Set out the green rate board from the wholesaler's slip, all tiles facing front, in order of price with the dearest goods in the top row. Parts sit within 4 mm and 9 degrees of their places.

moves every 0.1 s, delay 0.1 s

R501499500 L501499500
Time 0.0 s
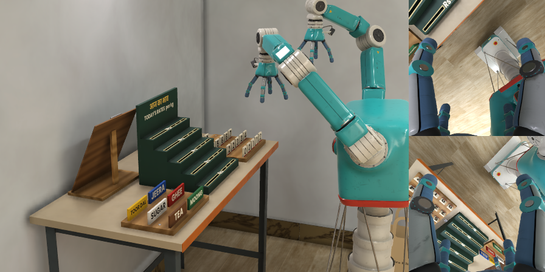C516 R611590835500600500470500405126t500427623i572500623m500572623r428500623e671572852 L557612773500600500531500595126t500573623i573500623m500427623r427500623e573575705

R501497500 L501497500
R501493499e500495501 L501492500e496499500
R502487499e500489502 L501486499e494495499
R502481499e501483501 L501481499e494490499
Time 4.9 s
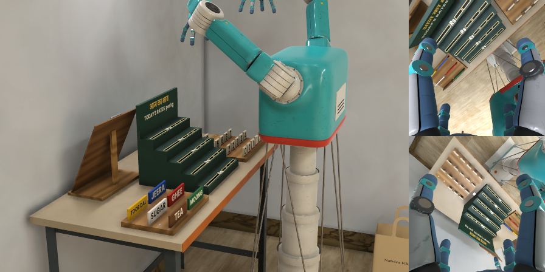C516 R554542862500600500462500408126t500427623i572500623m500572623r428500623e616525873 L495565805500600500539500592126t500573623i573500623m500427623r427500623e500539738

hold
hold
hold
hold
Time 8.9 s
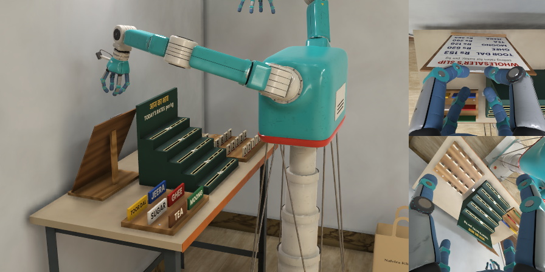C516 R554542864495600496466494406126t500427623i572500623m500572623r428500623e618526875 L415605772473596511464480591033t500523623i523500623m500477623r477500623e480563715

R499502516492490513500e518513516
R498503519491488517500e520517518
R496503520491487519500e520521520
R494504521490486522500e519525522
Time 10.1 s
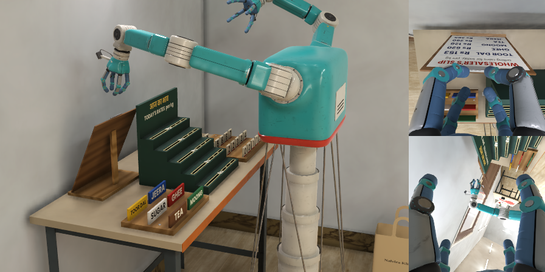C516 R534551886430540440554474420126t500427623i572500623m500572623r428500623e634562902 L415605772473596511464479591033t500523623i523500623m500477623r477500623e480563715

R453515487497492533500e467549519
R451525480498494525500e464541513
R454543475501495511500
R462566476506496494500
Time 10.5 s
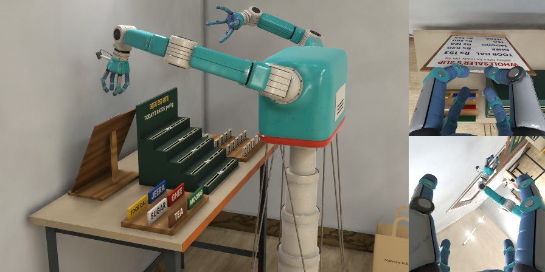C516 R514560879428508431569497428126t500427623i572500623m500572623r428500623e621582910 L415605772473596511464480591033t500523623i523500623m500477623r477500623e480563715

R474584481510497479500e473516502 Le499500500
R486595487512498469500e477511500
R494597493514499466500e477509499
R501593498517501467500e479505499
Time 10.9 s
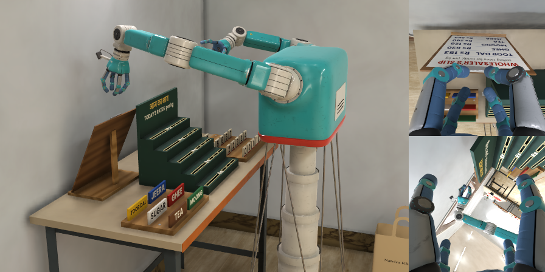C516 R503598873440539431570484430126t500427623i572500623m500572623r428500623e608591911 L415605772473596511464480591033t500523623i523500623m500477623r477500623e480563715

R507586502518502469500e478505498
R512577506519503471500
R514567510520504474500
R516560513521505477500
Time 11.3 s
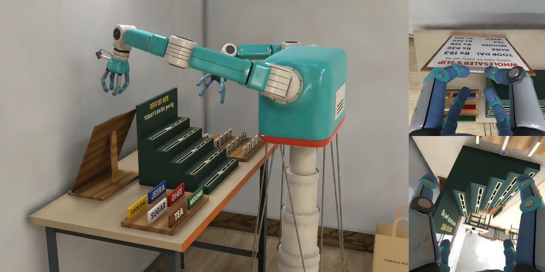C516 R507635875465578448557474422126t500427623i572500623m500572623r428500623e598593911 L415605772473596511464479591033t500523623i523500623m500477623r477500623e480563715

R516550515521504481500
R516542516520504484500
R514533517518504486500e487499497
R512526516516504489500e487497497
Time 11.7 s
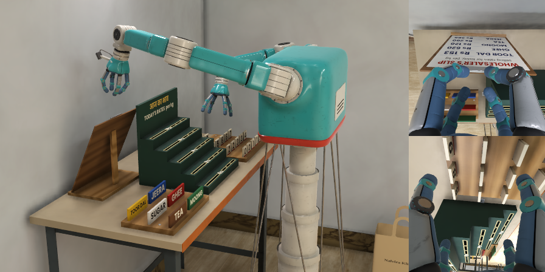C516 R513657882487596476545484412126t500427623i572500623m500572623r428500623e591595909 L415605772473596511464480591033t500523623i523500623m500477623r477500623e480563715

R510519515515503492500
R509514513512502494500
R507509510509502495500
R504505507507501497500
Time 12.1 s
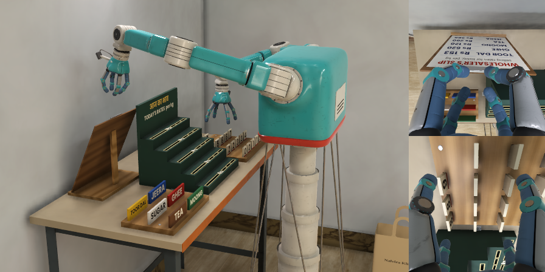C516 R518665889498600495540496408126t500427623i572500623m500572623r428500623e587594908 L415605772473596511464480591033t500523623i523500623m500477623r477500623e480563715

R502502503
R501500500501500500500
hold
hold
R501498500
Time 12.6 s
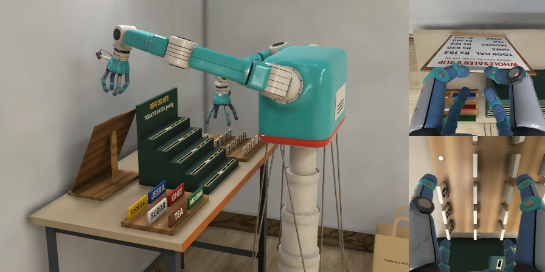C516 R518667890500600500539500408126t500427623i572500623m500572623r428500623e586595908 L415605772473596511464480591033t500523623i523500623m500477623r477500623e480563715

hold
R502498500t500506500i494500500m500494500r506500500 L502498499500498500500
R504498499t500512500i488500500m500488500r512500500 L506500495501493499500
R505499498t500511500i489500500m500489500r511500500 L512503491501489498500
R506502498t500509499i490500499m500490499r510500499 L518510485501487498500
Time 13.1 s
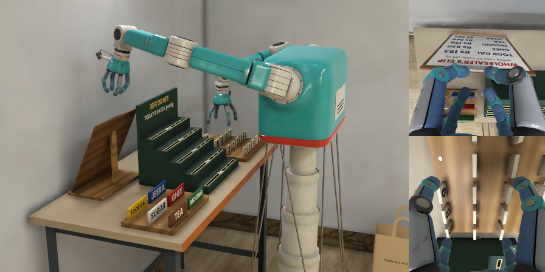C516 R519667890500600500539500408119t500434624i566500624m500566624r434500624e587595908 L416605771473596510460479589033t500523623i523500623m500477623r477500623e480563714

R506507498t500506500i490500500m500490500r510500500 L523517481501486498500
R503513500t500505500i489500500m500489500r511500500 L526523479502485497500
R500518501t500505500i488500500m500488500r512500500 L527525479502485496500
R497521502t500506500i489500500m500489500r511500500 L526527479501484496500
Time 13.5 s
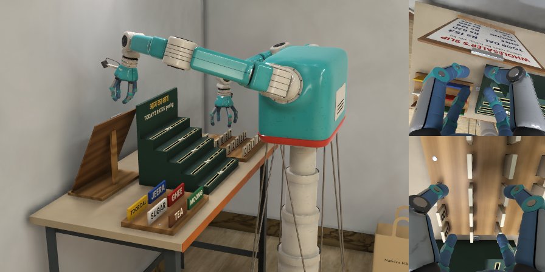C516 R520670890500600500539500408096t500444623i553500623m500553623r447500623e587596908 L425613764475597507442479579033t500523623i523500623m500477623r477500623e480562701

R496521502t500508500i489500500m500489500r511500500e491509496 L526528479501483496500
R496517502t500509500i488500500m500488500r512500500 L525530480502482496500
R496512501t500509500i488500500m500488500r512500500 L524531481502482496500
R498509501t500508500i488500500m500488500r512500500 L523532481501482497500
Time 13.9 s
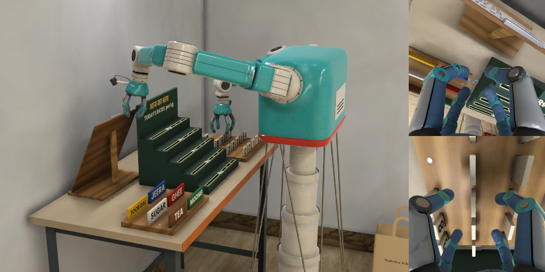C516 R519679891500600500539500408073t500453623i539500623m500539623r461500623e584600907 L435626755479598503423482562033t500523623i523500623m500477623r477500623e481565690

R499505500t500512500i487500500m500487500r513500500 L523531482501482497500
R500501500t500512500i494500500m500494500r506500500 L523531482502482496500
Rt500512500i495500500m500495500r505500500 L523531481502482496500e503507486
Rt500503500i495500499m500495499r504500499 L523532481502481496500
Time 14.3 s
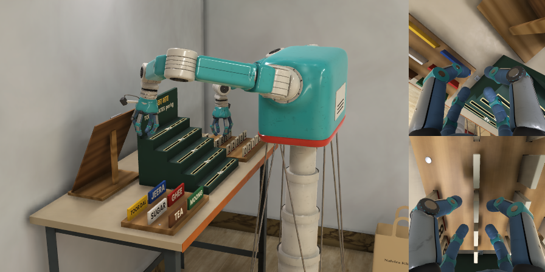C516 R518682891500600500539500408046t500466623i526500624m500526624r474500624e583602906 L445640747484599500409485539033t500523623i523500623m500477623r477500623e482569682

Rt500510496i482500493m500482493r518500493 L523531482501481496500
Rt500505500i499500500m500499500r501500500 L523532482501482496500
Rt500509497i491500496m500491496r509500496 L523532481501483497500
Rt500499502i508500503m500508503r493500503 L523531481502483497500
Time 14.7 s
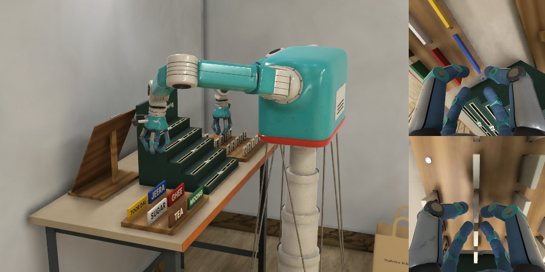C516 R518682891500600500539500408026t500476622i516500621m500516621r484500621e583602906 L454654739489599498401490512033t500523623i523500623m500477623r477500623e483573677

R501499500t500499501i506500502r494500502 L523531481502483497500
L523532481501484496500
Rm500503501 L522530482501484497500
L519526485501485497500e503512492
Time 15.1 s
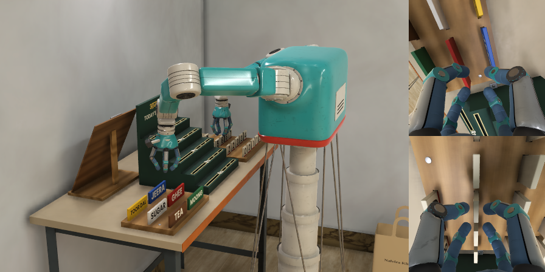C516 R518682891500600500539500408032t500477623i522500623m500522623r478500623e583602906 L464669731495600499401495487033t500523623i523500623m500477623r477500623e484579671

L516521488501486497500e502507494
L511514491501487498500
L507508494501489498500
L504504497
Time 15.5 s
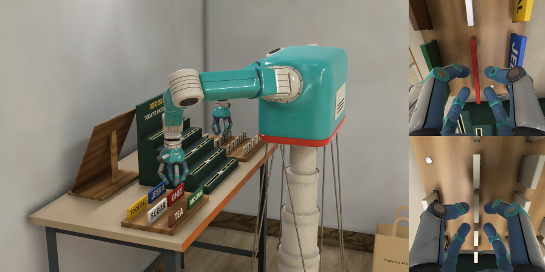C516 R518682891500600500539500408033t500477623i523500623m500523623r477500623e583602906 L470678726499600500406499466033t500523623i523500623m500477623r477500623e485583668

L501500499500498500500
hold
L501498500
hold
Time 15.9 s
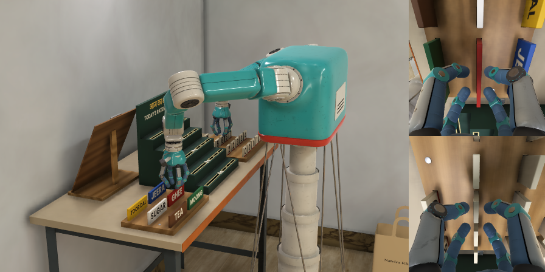C516 R518682891500600500539500408033t500477623i523500623m500523623r477500623e583602906 L471680725500600500408500461033t500523623i523500623m500477623r477500623e485584668

hold
R501497500
hold
hold
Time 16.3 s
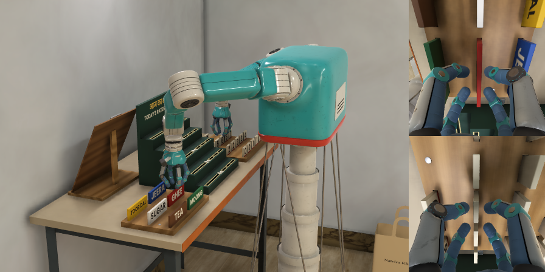C516 R518682891500600500539500408033t500477623i523500623m500523623r477500623e583602906 L471680725500600500408500461033t500523623i523500623m500477623r477500623e485584668

hold
R500505500t500504500i495500500m500495500r505500500
R500512500
R501514499t500504500i495500500m500494500r505500500
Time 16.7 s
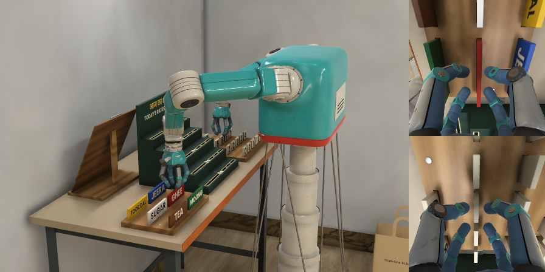C516 R518683891500600500539500408031t500478623i522500623m500522623r478500623e583602906 L471679725500600500408500461033t500523623i523500623m500477623r477500623e485584668

R501511499t500504500i495500500m500494500r505500500
R501507500t500504500i495500500m500494500r505500500
R501503500t500504500i495500500m500494499r505500500
Rt500504500i495500500m500494499r505500500
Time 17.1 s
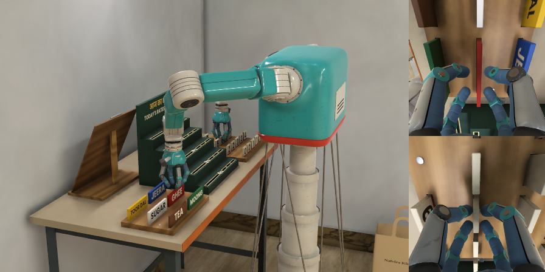C516 R518688891500600500539500408019t500483623i516500623m500515624r484500623e582605905 L471680725500600500408500461033t500523623i523500623m500477623r477500623e485584668

Rt500504500i495500500m500498500r501500500
Rt500501500i498500499m500498499r502500499
R500498500t500506497i490500494m500489494r511500494
R500491499t500512493i481500488m500480488r520500488
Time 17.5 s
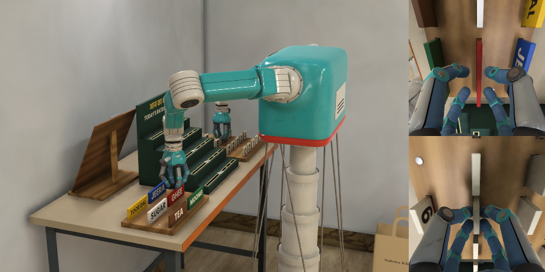C516 R518688891500600500539500408013t500486623i512500624m500513624r486500624e582605905 L471680725500600500408500461033t500523623i523500623m500477623r477500623e485584668

R499481498t500516490i477500484m500476484r525500484
R497467495i478500486r523500485
R495457490i479500486m500478485
R490457481
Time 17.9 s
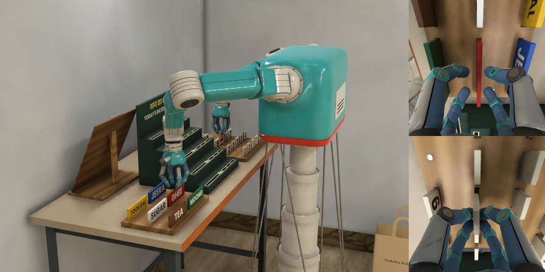C516 R517679890500600500539500408009t500488622i510500622m500510622r488500622e583602906 L471680725500600500408500461033t500523623i523500623m500477623r477500623e485584668

R486463473500500499500
R481469465
R478472461
R477473459
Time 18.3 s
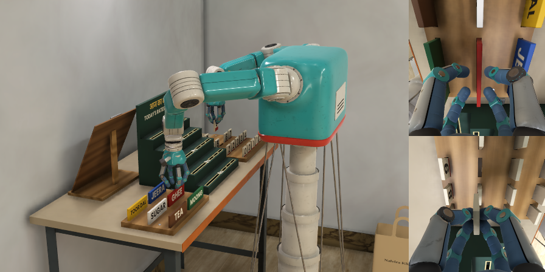C516 R510664878500600500539500408009t500488622i510500622m500510622r488500622e577596904 L471680725500600500408500461033t500523623i523500623m500477623r477500623e485584668

R476473459
R476473459
R475474460
R474476459
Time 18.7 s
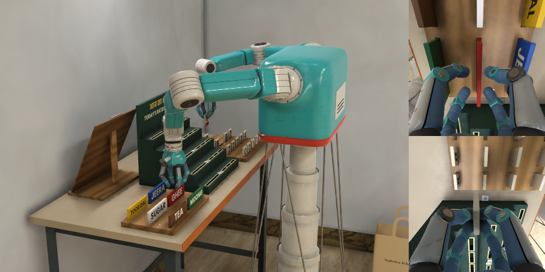C516 R499653860501600500539500408009t500488622i510500622m500510622r488500622e563593897 L471680725500600500408500461033t500523623i523500623m500477623r477500623e485584668

R473479458
R471481459
R470482459
R469483459
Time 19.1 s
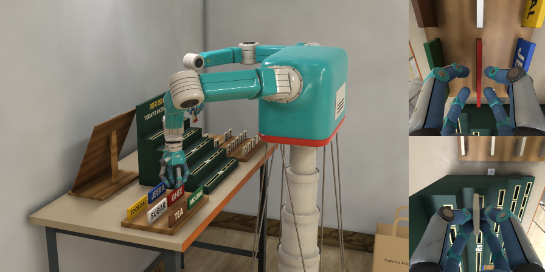C516 R486644843501600500539499408009t500488622i510500622m500510622r488500622e548590884 L471680725500600500408500461033t500523623i523500623m500477623r477500623e485584668

R469485461501500501500
R469490464
R471495469
R478497477
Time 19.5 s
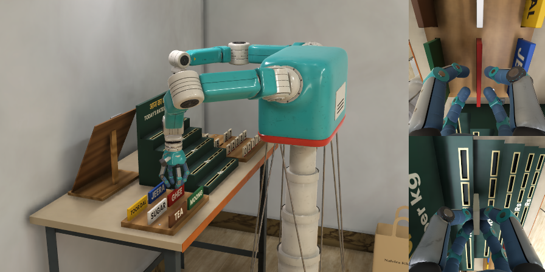C516 R473640826501600500539500408009t500488622i510500622m500510622r488500622e536587865 L471680725500600500408500461033t500523623i523500623m500477623r477500623e485584668

R486498486
R493499493
hold
hold
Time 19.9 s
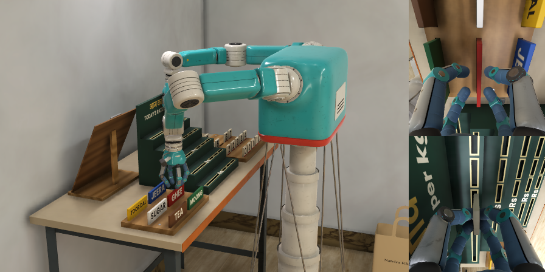C516 R467640821501600500539500408009t500488622i510500622m500510622r488500622e532587853 L471680725500600500408500461033t500523623i523500623m500477623r477500623e485584668

hold
R500499500i480500487m499478485
R499500500m499478485
R499502500m499478485
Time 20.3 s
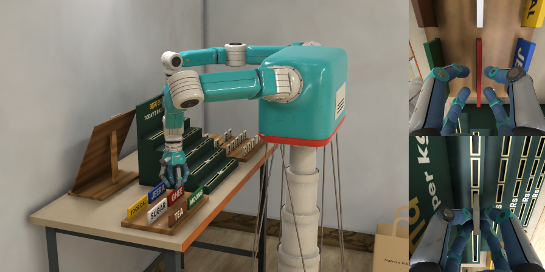C516 R467640821500600500539500408009t500488622i510500622m500510622r488500622e532587853 L471680725500600500408500461033t500523623i523500623m500477623r477500623e485584668

R499504500m499478484
R500504500m499478484
R501504500m499478484
R502504500m498478485
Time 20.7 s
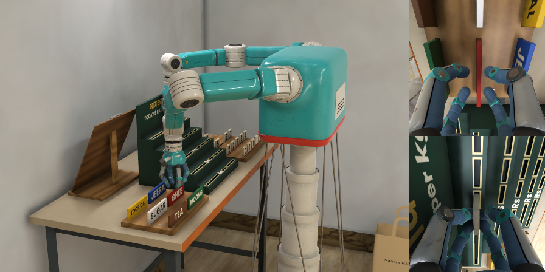C516 R466642821500600500539500408009t500488622i510500622m500510622r488500622e531588852 L471680725500600500408500461033t500523623i523500623m500477623r477500623e485584668

R502505499i480501487m498478485
R501504500i480501487m498478485r523501485
R500504499i480501487m498478485r523501485
R501504499i480501487m498478485r523501485
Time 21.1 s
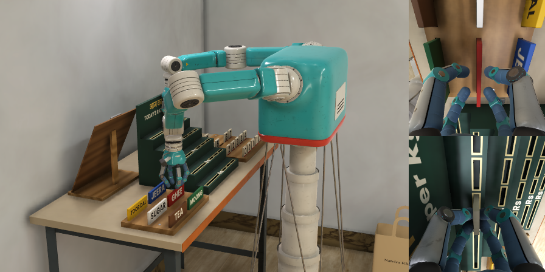C516 R466644821500600500539500408009t500488622i510500622m500510622r488500622e532589852 L471680725500600500408500461033t500523623i523500623m500477623r477500623e485584668

R501504500m498478485
Ri480501487m498478485r523501485
Ri480501487m498478485r523501485
Ri480501487m498478485
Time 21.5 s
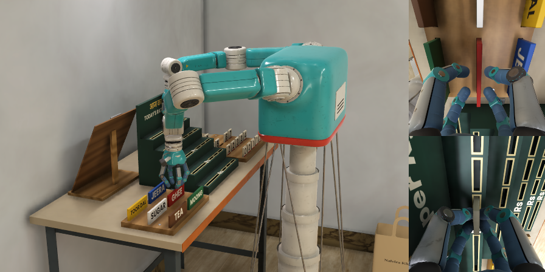C516 R466646821500600500539500408009t500488622i510500622m500510622r488500622e532590852 L471680725500600500408500461033t500523623i523500623m500477623r477500623e485584668

Rm498478485r523501486
Rt500511494i485501491m498483489r518501490
R501499499t500504498i495500497m499494497r506500497
R502499499t500499500i501500500m500501500r499500500
Rt500498500i502500500m500502500r498500500
Rt500497500i503500500m500503500r497500500
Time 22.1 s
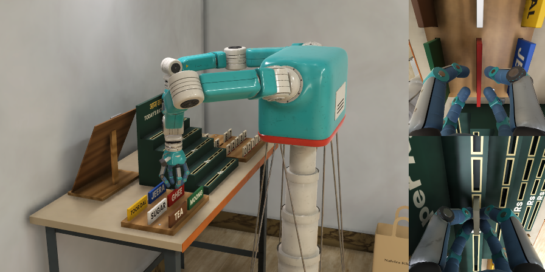C516 R466646821500600500539500408011t500487622i512500622m500512623r487500623e532590852 L471680725500600500408500461033t500523623i523500623m500477623r477500623e485584668

Rt500496500i504500500m500504500r496500500
Rt500491500i510500500m500511500r491500500
hold
Rt500496500m500507500
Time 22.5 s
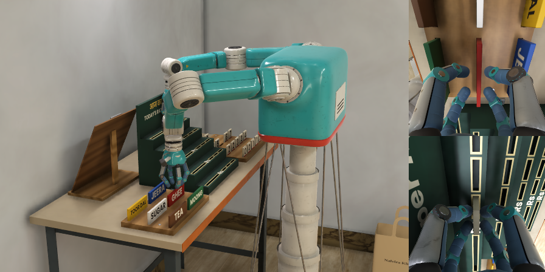C516 R466646821500600500539500408022t500481622i517500622m500517623r482500623e532590852 L471680725500600500408500461033t500523623i523500623m500477623r477500623e485584668

Rt500499501i503500501
R501497500
R501491500
R502483501
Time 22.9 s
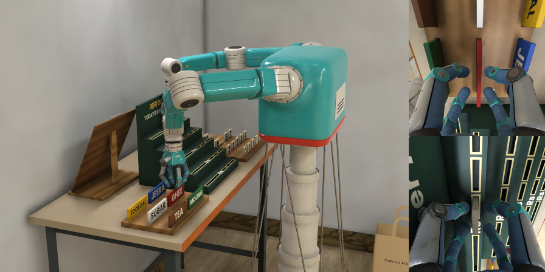C516 R466646821500600500539500408033t500477623i523500623m500523623r477500623e532590852 L471680725500600500408500461033t500523623i523500623m500477623r477500623e485584668

R508479504
R516480507
R528489513
R538501517
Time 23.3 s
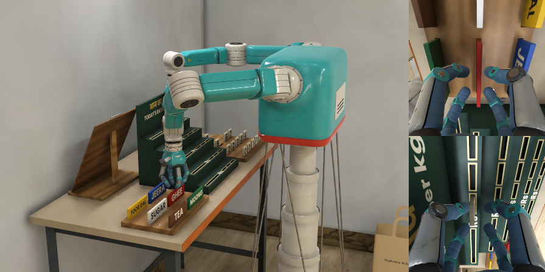C516 R470639823500600500539500408033t500477623i523500623m500524623r477500623e533586857 L471680725500600500408500461033t500523623i523500623m500477623r477500623e485584668

R541514519
R540524520
R539528520499500499500
R539529520
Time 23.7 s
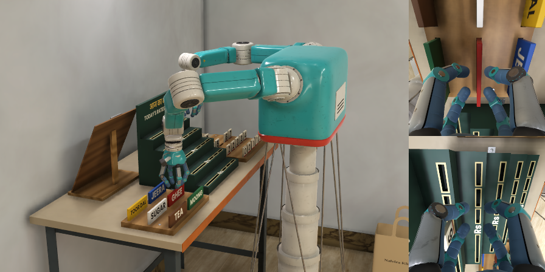C516 R486644831500600501539501408033t500477623i523500623m500524623r476500623e542589876 L471680725500600500408500461033t500523623i523500623m500477623r477500623e485584668

R538529521
R537529522
R536529523
R535529524
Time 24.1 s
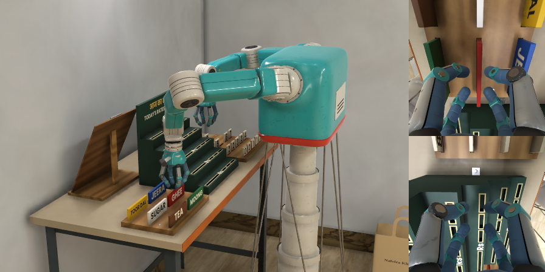C516 R502657840500600500539500408033t500477623i523500623m500524623r476500623e554596889 L471680725500600500408500461033t500523623i523500623m500477623r477500623e485584668

R534531524
R532532524
R528530522
R524527520
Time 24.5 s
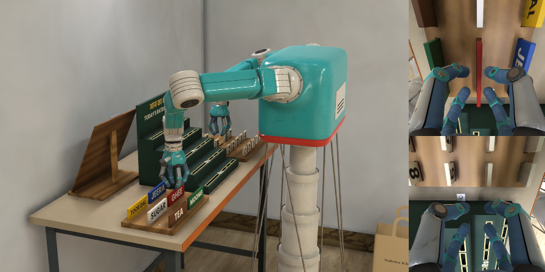C516 R516671850500600500539500408033t500477623i523500623m500524623r476500623e567602898 L471680725500600500408500461033t500523623i523500623m500477623r477500623e485584668

R518520515e516505508
R512513509e510503505
R505505504e504501502
hold
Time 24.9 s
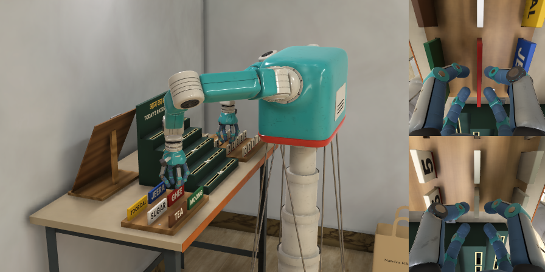C516 R524681857500600500539500408033t500477623i523500623m500524623r476500623e575605902 L471680725500600500408500461033t500523623i523500623m500477623r477500623e485584668

hold
hold
R500507500t500506500i495500500m500496501r504500501
R500515500
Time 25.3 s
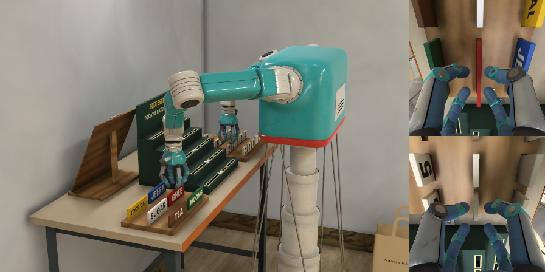C516 R524682857500600500539500408033t500477623i523500623m500523623r477500623e575604902 L471679725500600500408500461033t500523623i523500623m500477623r477500623e485584668

R501516500t500506500i494500500m500496500r505500500
R500511500t500506500i494500500m500494500r507500500
R500506500t500506500i494500500m500494500r506500500
R501503500t500506500i494500500m500494500r506500500
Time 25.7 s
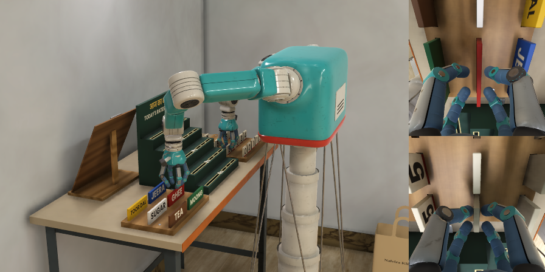C516 R524688857500600500539500408019t500485624i516500624m500518624r483500624e575608901 L471680725500600500408500461033t500523623i523500623m500477623r477500623e485584668

R501501500t500506499i494500499m500494499r507500499
Rt500500499i499500499m500494499r507500499
Rt500502499i497500499m500498499r502500499
R501498500t500509496i487500494m500490495r510500495
R500492500t500516492i478500488m500481489r519500488
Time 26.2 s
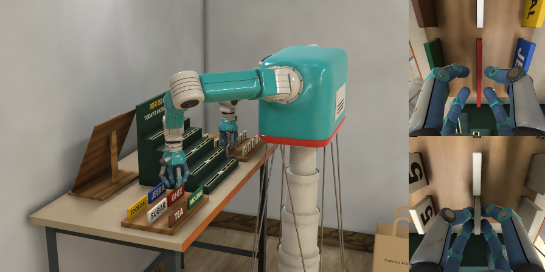C516 R524689857500600500539500408013t500488624i514500624m500514624r488500624e575609901 L471680725500600500408500461033t500523623i523500623m500477623r477500623e485584668

R498482499t500519489i474500483m500476484r524500484
R492471496
R485462492t500517489r522500485
R477459489
